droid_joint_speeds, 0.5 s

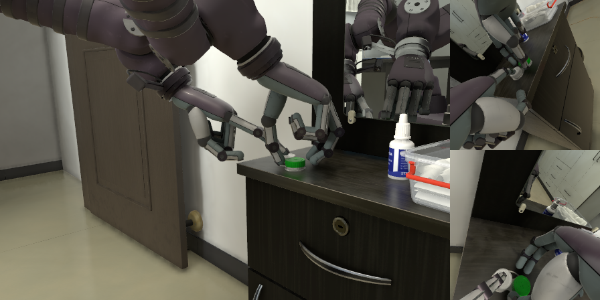R joints 54 34 52 106 -100 54 102, 663 -430 641, 11 5 -99, 64 -77 3, 35, tips 16 18 139, 24 68 141, 6 68 141, -9 32 70, -22 32 63. L joints -36 67 7 57 -4 32 -28, 649 -288 603, 3 -6 -100, -42 90 -7, 0, tips 35 -89 105, 36 -161 106, 5 -32 67, -9 -30 61, -22 -30 56. Torso joints 181. Camera 92 -680 789, 81 54 -21, 55 -84 -4

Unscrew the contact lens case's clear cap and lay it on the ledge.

[0.01, -0.02, 0.00, 0.02, 0.00, -0.01, 0.01, 0.68, -0.002, -0.002, 0.002, 0.000, 0.000, 0.000, 0.000, -0.002, 0.000, 0.000, 0.000, 0.000, 0.000, 0.000, 0.000, 0.00, 0.00, 0.00, 0.00, 0.00, 0.00, 0.00, 1.00, 0.000, 0.000, 0.000, 0.001, 0.000, 0.000, 0.000, 0.000, 0.000, 0.000, 0.000, 0.000, 0.000, 0.000, 0.000, 0.000]
